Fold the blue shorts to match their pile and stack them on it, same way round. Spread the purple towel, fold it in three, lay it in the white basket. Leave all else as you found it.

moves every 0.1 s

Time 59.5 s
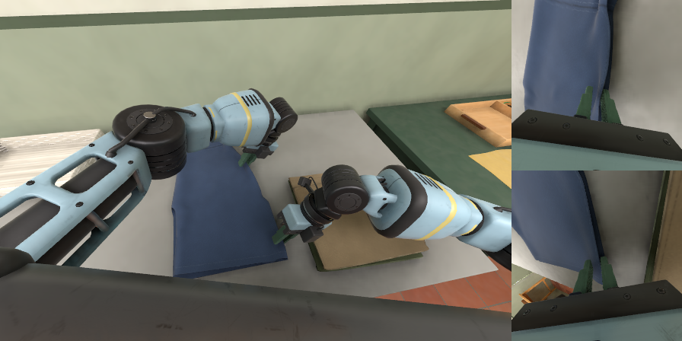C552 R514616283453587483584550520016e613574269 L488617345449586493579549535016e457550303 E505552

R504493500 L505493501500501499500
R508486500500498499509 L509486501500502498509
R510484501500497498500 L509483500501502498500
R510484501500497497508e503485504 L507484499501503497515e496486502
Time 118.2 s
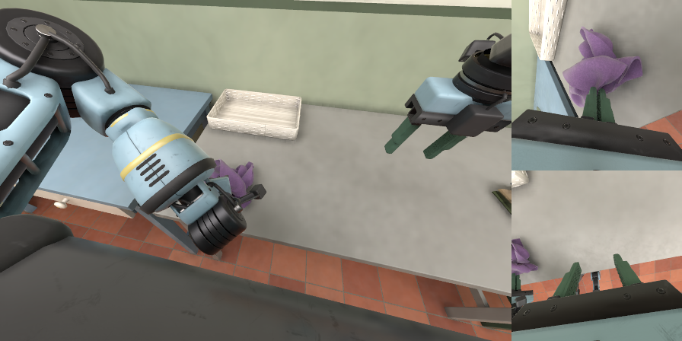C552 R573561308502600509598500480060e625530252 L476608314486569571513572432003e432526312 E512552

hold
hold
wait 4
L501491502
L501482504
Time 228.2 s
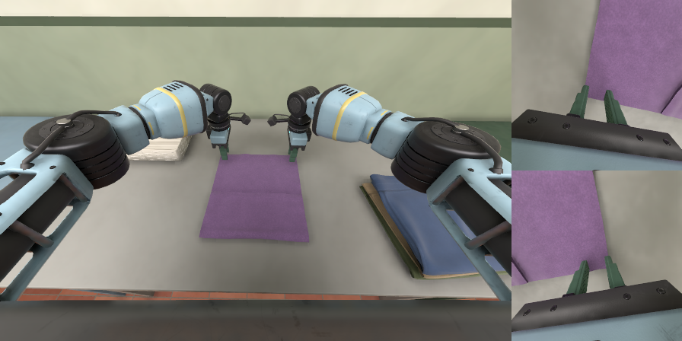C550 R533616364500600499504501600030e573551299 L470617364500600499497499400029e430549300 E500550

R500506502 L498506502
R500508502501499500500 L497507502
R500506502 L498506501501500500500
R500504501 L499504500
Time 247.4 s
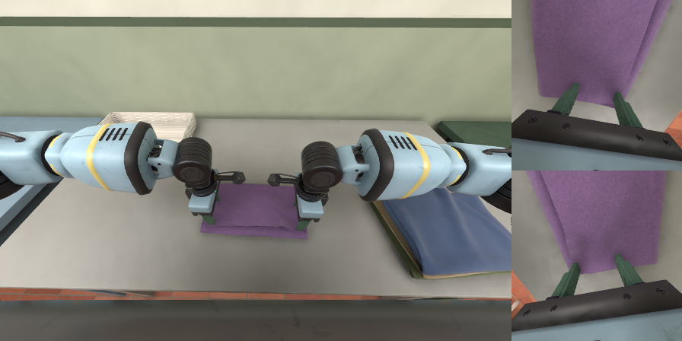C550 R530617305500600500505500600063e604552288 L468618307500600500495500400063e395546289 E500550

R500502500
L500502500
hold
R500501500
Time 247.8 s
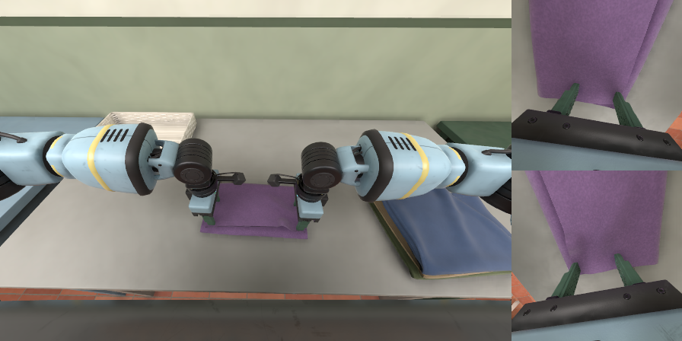C550 R530617305500600500505500600063e604552288 L468619307500600500495500400063e395546290 E500550

L500501500
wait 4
R500501500 L498501500
L497501500
R501501500 L497501500
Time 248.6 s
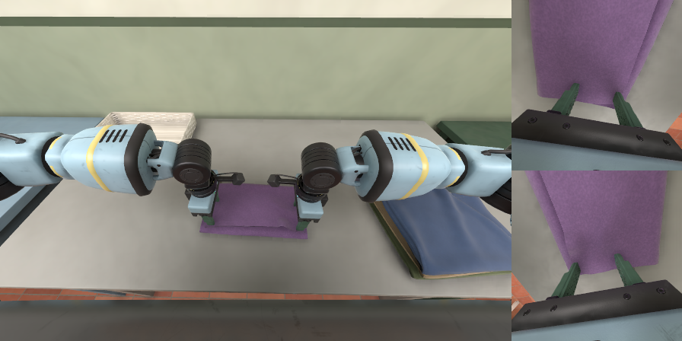C550 R530618305500600500505500600063e604552288 L468619307500600500495500400063e394546289 E500550

L496501500
R501501500 L496501500
R501501500 L496501500
R502501500 L496501500
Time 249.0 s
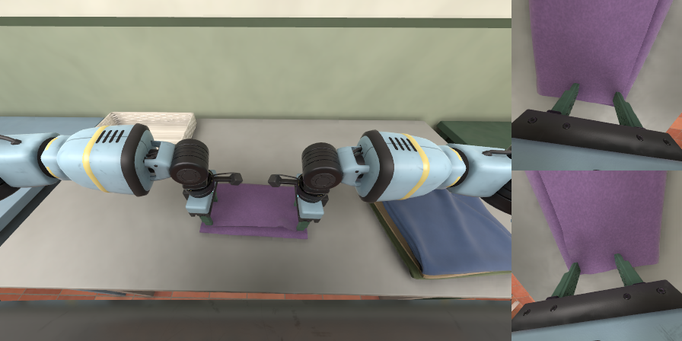C550 R530618305500600500505500600063e605552288 L466619307500600500495500400063e393546289 E500550

hold
hold
hold
R500502500 L500502500
R500503500 L500503500
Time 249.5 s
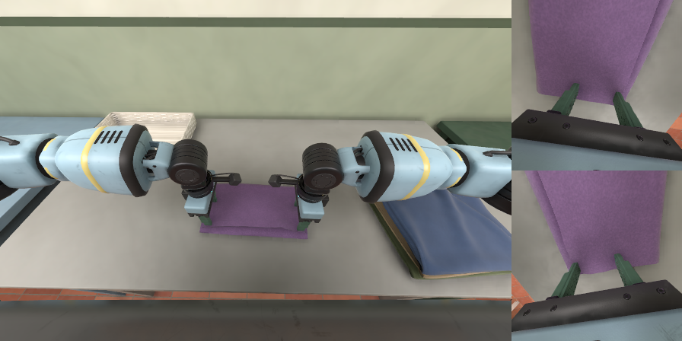C550 R531618305500600500505500600063e605552288 L466619307500600500495500400063e393546288 E500550

R500504500 L500504500
L500504500
R500503500500500500500
hold
R500504500 L500504500
hold
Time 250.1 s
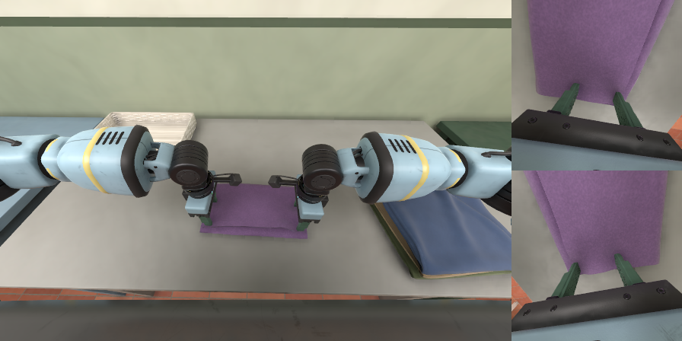C550 R531618305500600500505500600063e605553288 L466620307500600500495500400063e393547289 E500550

L500503500
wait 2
R500503500500500500490 L500503500500500500490
R500503500500500500490 L500504500500500500490
hold
L500503500
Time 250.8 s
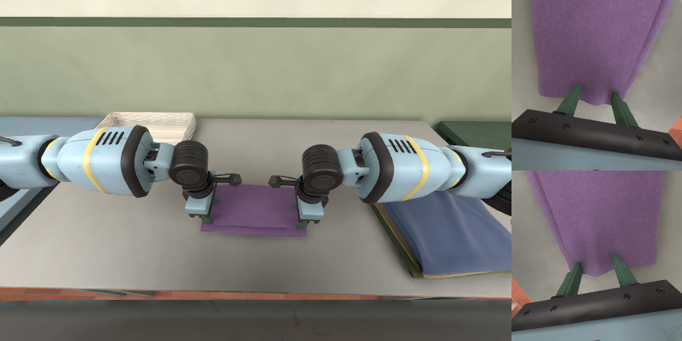C550 R531618305500600501505499600054e605553288 L466620307500600500495500400053e393547289 E500550

R501504500499500500490 L500503500499500500490
R501504500499500500490
L500504500500500500504
R500503500500500500504
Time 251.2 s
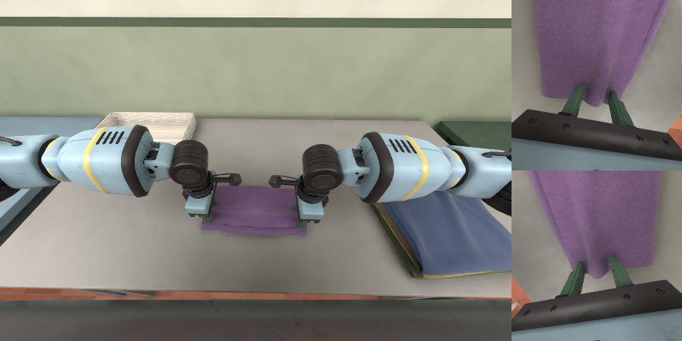C550 R531618305499600500505500600044e605553288 L466620307500600500495500400044e393547289 E500550

R500504500500500500493 L500503500500500500490
R500504500500500499490 L500503500500500500490
R501503500 L500504501
R501503500499500500500
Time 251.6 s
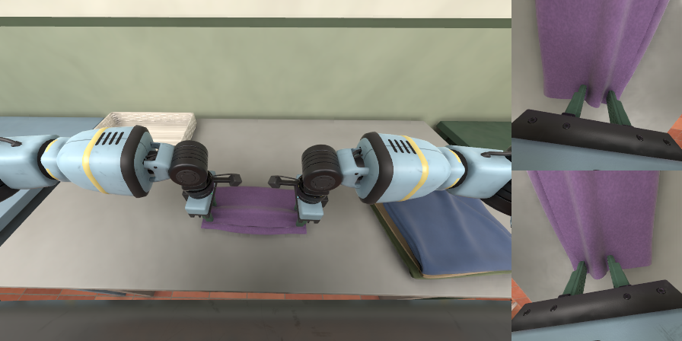C550 R531618305500600501505499600038e605553288 L466620307500600500495500400038e393547288 E500550

R501504500499501500490 L500503501500500501490
R501504500499501500490 L500503501500500501490
hold
R500504500500500500503 L499504500500499500503
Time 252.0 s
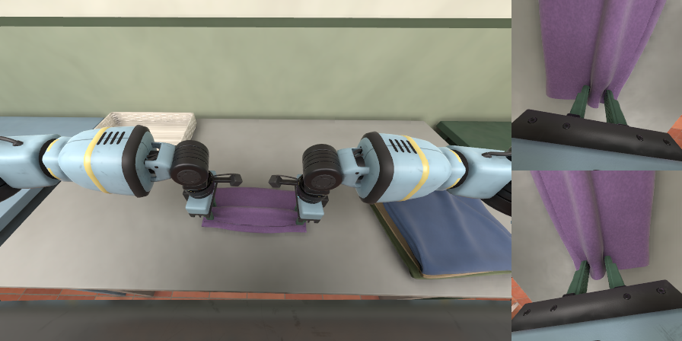C550 R531618305499600500505500600029e605553288 L466620307499600500495500400029e393547289 E500550

R500504500500500500492 L499504500500499500493
R501504500500500499490 L500504500499500500490
hold
R501504500499500500500
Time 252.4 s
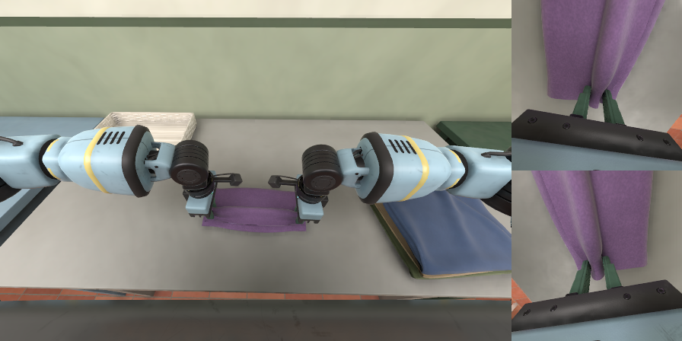C550 R531618305500600501505499600023e605553288 L466620307500600500495500400023e393547289 E500550

R501504500499500500490 L500503500500500500490
R501504500499500500490 L499503500500500500490
L499505501
R501504500
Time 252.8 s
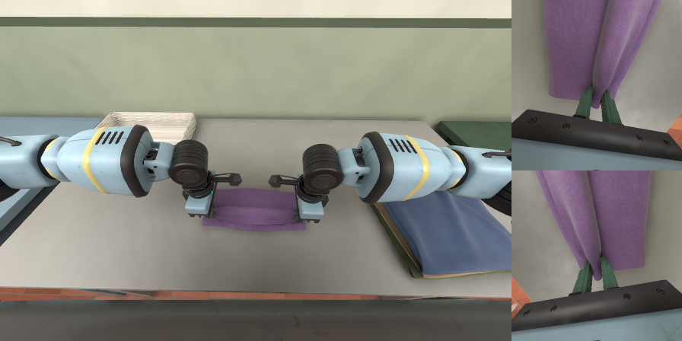C550 R530618305499600500505500600017e605553288 L466620307500600500495500400018e393547289 E500550

R501504500500500499492 L499504501500500501491
R501504500500500499492 L499503501500500501491
R501504500500500499493 L499504500500500500492
R501504500499500500493 L499505501500500500492
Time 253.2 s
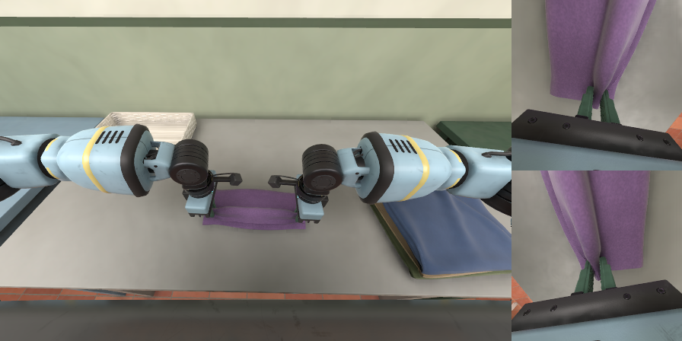C550 R530618305499600501505499600013e605553288 L466619307500600500495500400014e393547289 E500550

R501504501499501500494 L499505501500499501493
R501504501500501499494 L499505501500499501493
R501504501500500499494 L499506501499500500493
L499506501499500500500
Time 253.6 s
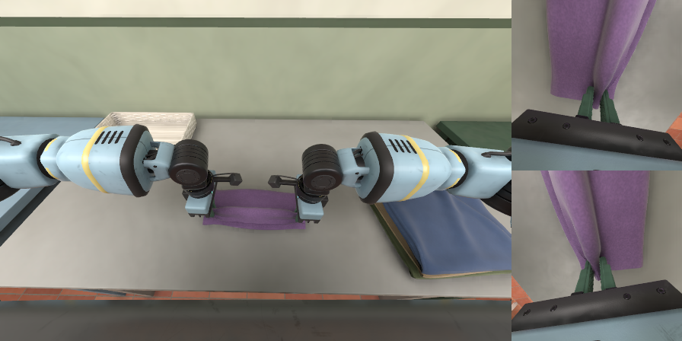C550 R530618305499600500504500600012e605553288 L466619307500600500495500400013e393547289 E500550

hold
R501500501 L499502501
R501494501 L499496501
R500488501 L500489501
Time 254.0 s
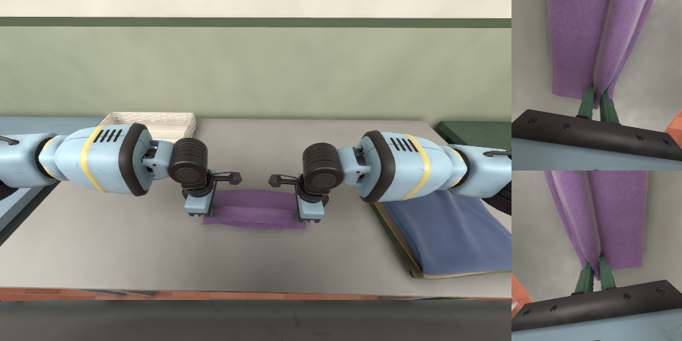C550 R530617305499600500504500600012e605552288 L466619307500600500495500400012e393546288 E500550

R500482500 L500483500
R500478500 L500478500
R500476501 L500476501
R500475501 L500475501
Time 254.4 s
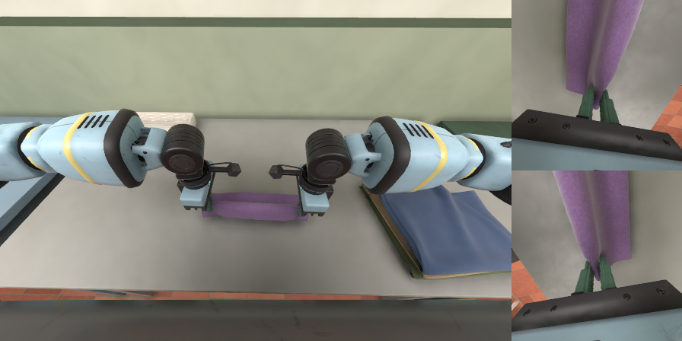C550 R530608305499600500504500600012e605548288 L466610307500600500495500400012e392542288 E500550

R501475502 L500474501e499485499
R501474504 L500474503e500483499
R500474506501501500500 L500474505501500500500
R500474509503501499500 L500474509503500500500
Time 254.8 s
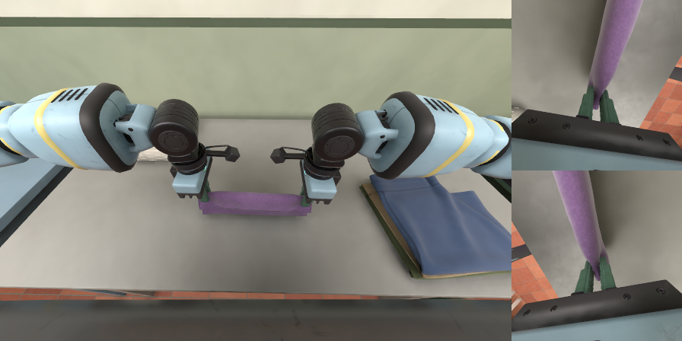C550 R530598306499600500505500600012e606543288 L466600308500600500495500400012e392536287 E500550

R500474514505500499500 L500474514505500500500
R500475519506500499500e498484501 L500475518506500500500
R501478521506501499500e497485501 L500478520506500500500
R500482522e495489502 L500482522505500500500
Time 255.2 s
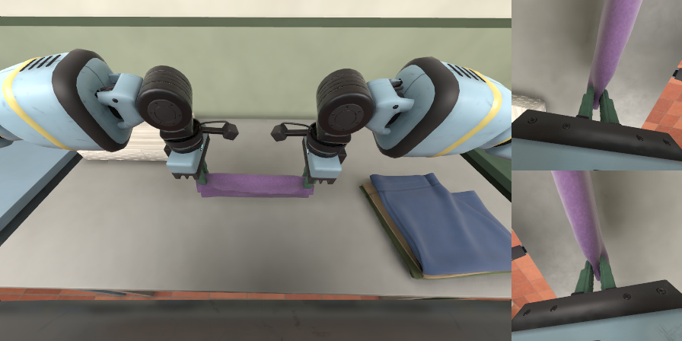C550 R531586314501600508505492600012e604536289 L466587316500600508495508400012e393531287 E500550

R500486522e493492503 L500486522
R500490522 L500489522
R501492522 L500490522
R500493522502500500500 L500492522
